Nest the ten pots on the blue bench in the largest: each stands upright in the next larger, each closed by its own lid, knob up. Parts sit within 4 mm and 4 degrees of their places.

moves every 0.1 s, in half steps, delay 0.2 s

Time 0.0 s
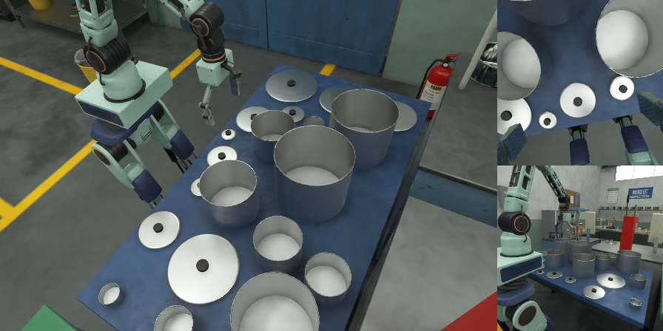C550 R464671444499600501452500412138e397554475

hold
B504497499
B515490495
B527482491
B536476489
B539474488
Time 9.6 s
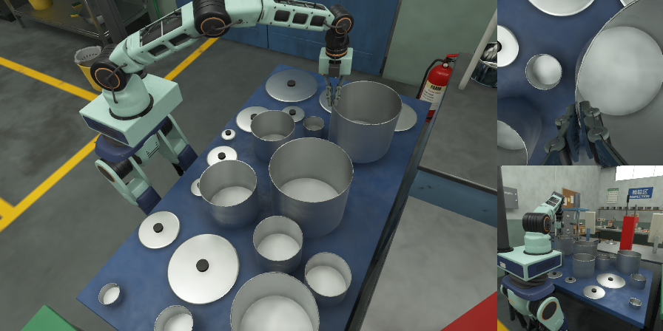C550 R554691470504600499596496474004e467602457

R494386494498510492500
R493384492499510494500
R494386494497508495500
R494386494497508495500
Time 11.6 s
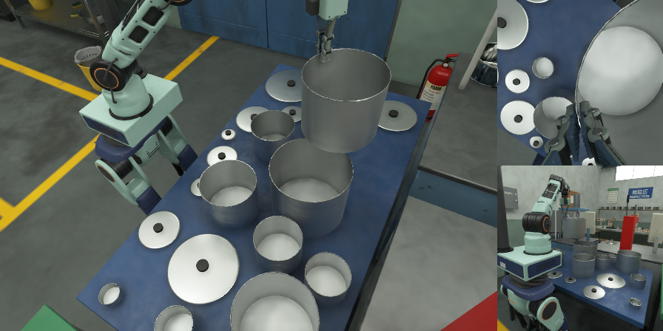C550 R539637452502600498531497405004e450579454

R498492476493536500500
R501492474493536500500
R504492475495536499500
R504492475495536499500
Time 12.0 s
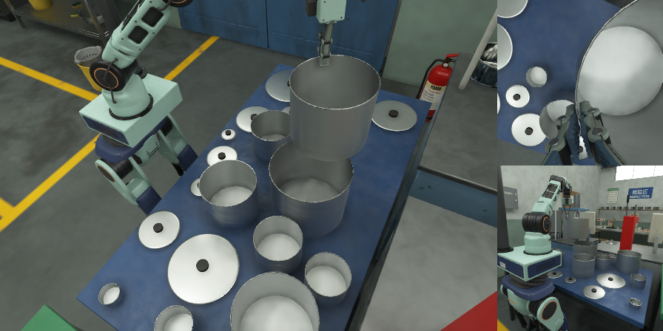C550 R538636447500600497507497400004e451579454

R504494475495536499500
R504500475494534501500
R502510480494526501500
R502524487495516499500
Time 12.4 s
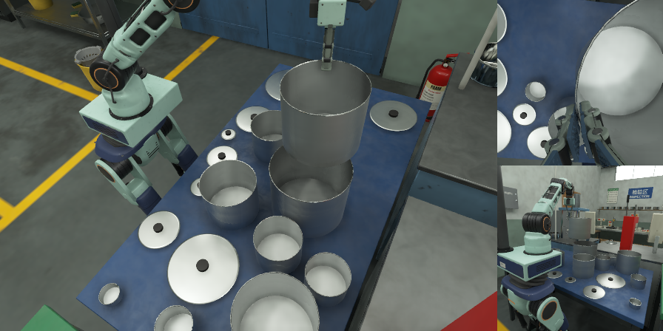C550 R540636441499600497475497403004e454584452

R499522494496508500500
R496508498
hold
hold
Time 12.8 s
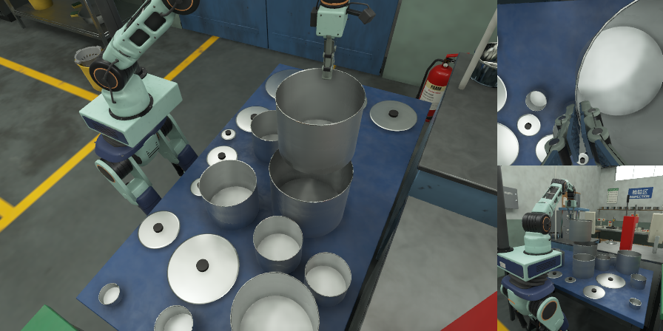C550 R540641439499600498467498406004e454583451

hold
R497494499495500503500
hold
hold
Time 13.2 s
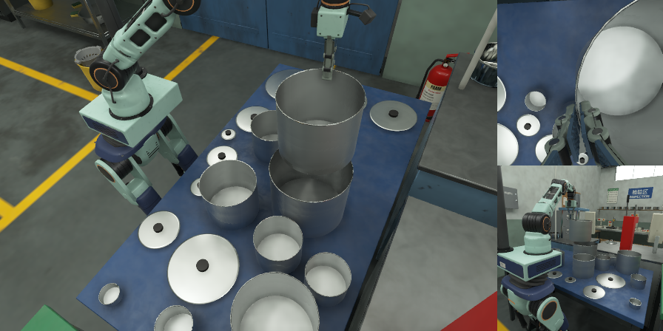C550 R540641439499600497467497405004e454584451

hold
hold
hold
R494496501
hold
